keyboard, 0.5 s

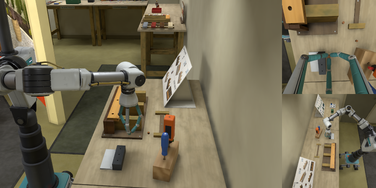R -61 709 1020, 0 100 0, 80 -1 -60, 8, tips 0 -10 199, 9 5 199, -10 6 199. Base. Camera 815, -1 45 89, 100 2 0

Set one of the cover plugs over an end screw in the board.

> a55 r33 w97 e10 x8
